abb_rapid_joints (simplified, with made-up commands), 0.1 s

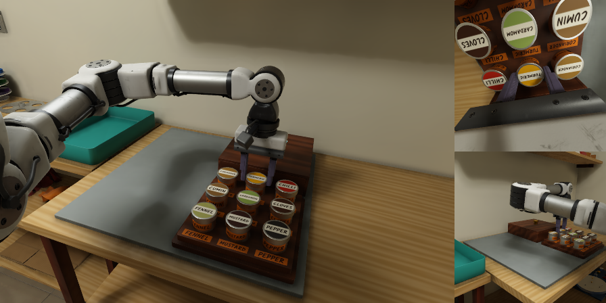R joints -19 97 84 105 81 94 91, 642 -275 943, 0 0 -100, -3 100 0, 52. Torso joints 608. Base. Camera 104 -367 1302, 84 26 -48, 32 -94 5
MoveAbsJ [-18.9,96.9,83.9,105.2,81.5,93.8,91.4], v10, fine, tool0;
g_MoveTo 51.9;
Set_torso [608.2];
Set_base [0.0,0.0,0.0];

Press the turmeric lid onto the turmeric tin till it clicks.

MoveAbsJ [-18.9,96.8,84.0,105.2,81.6,93.7,91.4], v10, fine, tool0;
g_MoveTo 34.9;
Set_base [-0.1,-0.2,0.0];
